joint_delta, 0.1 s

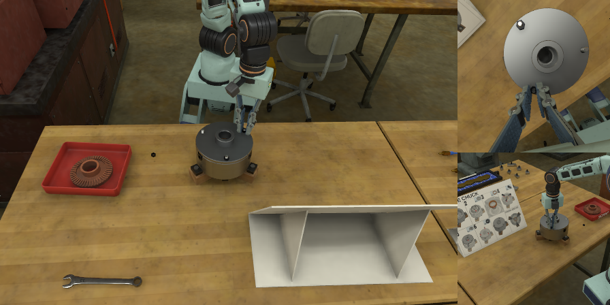R joints 26 13 54 107 -12 65 44, 422 149 1002, 1 0 -100, -20 -98 0, 12. Torso joints 274. Base. Camera 1079 175 1583, -68 -7 -73, -16 99 6

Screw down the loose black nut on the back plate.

R457489445499521500745495
